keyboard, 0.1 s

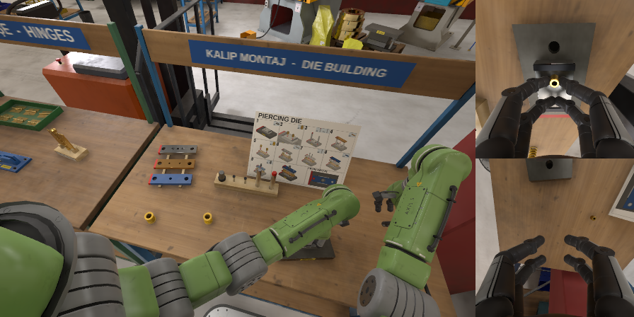R 462 612 286, 10 100 0, 0 0 100, 30, tips 18 -23 147, 18 23 146, -18 23 146, -18 -23 146. L 242 751 273, -10 99 0, -1 0 -100, 11, tips 18 13 147, 18 -14 146, -18 -5 146, -18 7 146. Base. Camera 818, 0 76 65, 100 0 0

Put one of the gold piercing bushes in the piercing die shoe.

L> x1 thumb 0 3 1 index 0 -4 1 middle 0 -4 1 ring 0 4 1
